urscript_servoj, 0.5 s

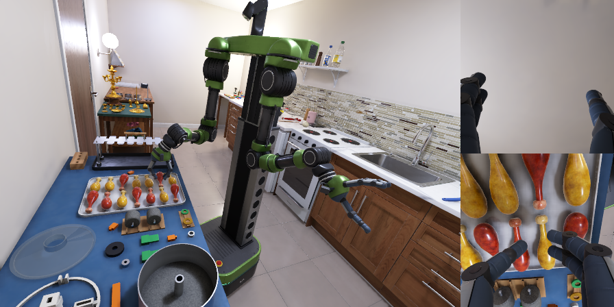R joints -28 -2 112 152 79 47, 473 -63 98, 4 4 -100, -94 34 -2, 26, tips 0 -22 146, 12 21 147, -12 21 146. L joints 78 -8 131 1 -69 -1, 192 731 341, 22 97 8, 2 7 -100, 126, tips 0 75 145, 12 -74 147, -12 -74 147. Torso joints 674. Base. Camera 864 795 652, -65 -66 -39, -75 65 15
servoj([-0.4963, -0.0337, 1.9479, 2.6454, 1.3801, 0.8260]) # right
rq_move(203) # right
set_thumb([0.000, -0.022, 0.146]) # right
set_index([0.012, 0.021, 0.147]) # right
set_middle([-0.012, 0.021, 0.146]) # right
servoj([1.3617, -0.1378, 2.2856, 0.0108, -1.1972, -0.0092]) # left
rq_move(0) # left
set_thumb([0.000, 0.075, 0.145]) # left
set_index([0.012, -0.074, 0.147]) # left
set_middle([-0.012, -0.074, 0.147]) # left
set_torso([0.674])
set_base([0.000, 0.000, 0.0000])

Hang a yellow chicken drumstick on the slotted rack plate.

servoj([-0.5080, -0.0407, 1.8920, 2.7416, 1.2708, 0.7869]) # right
set_index([0.012, 0.021, 0.146]) # right
set_base([0.000, 0.000, -0.0005])
